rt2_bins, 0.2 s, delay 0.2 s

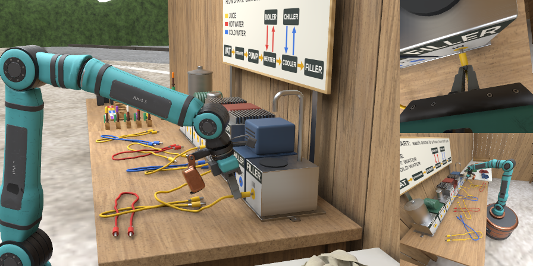R 653 -321 60, 31 -3 -95, -11 -99 0, 8. Base. Camera 174 -1426 536, 31 92 -24, 95 -32 -1

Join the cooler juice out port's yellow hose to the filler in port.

0 133 128 128 129 126 128 255 128 128 128
